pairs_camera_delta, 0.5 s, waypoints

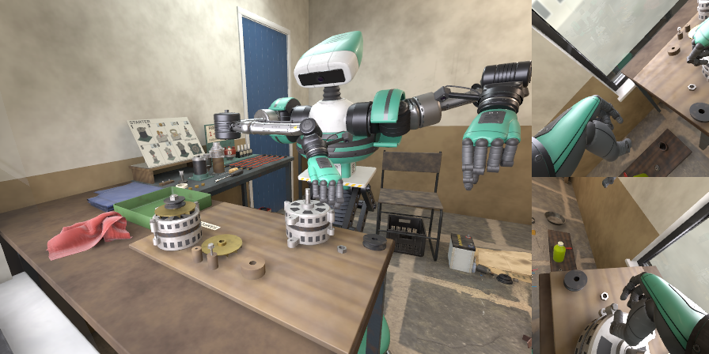R 172 80 670, 6 96 27, 16 25 -95, 10, tips 18 29 106, 18 65 107, 6 43 74, -10 40 66, -21 39 60. L 404 6 495, 5 97 25, 72 -21 66, 19, tips 15 -23 124, 15 -71 125, 6 -44 74, -10 -40 66, -21 -39 60. Base. Camera 371, -5 -97 -25

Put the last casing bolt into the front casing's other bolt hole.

R: position x=-180 y=+21 z=-53 rotation rx=-0.6 ry=-8.2 rz=-1.6 grip=+1 thumb thumb_x=+0 thumb_y=+0 thumb_z=+0 index index_x=+0 index_y=+0 index_z=+0 middle middle_x=+0 middle_y=+0 middle_z=+0 ring ring_x=+0 ring_y=+0 ring_z=+0 little little_x=+0 little_y=+0 little_z=-1 | L: position x=+0 y=+0 z=+0 grip=+1 thumb thumb_x=+0 thumb_y=+0 thumb_z=+0 index index_x=+0 index_y=+0 index_z=+0 middle middle_x=+0 middle_y=+0 middle_z=+0 ring ring_x=+0 ring_y=+0 ring_z=-1 little little_x=+0 little_y=+0 little_z=+0 | base forward=+0 left=+0 turn_left=+0.0
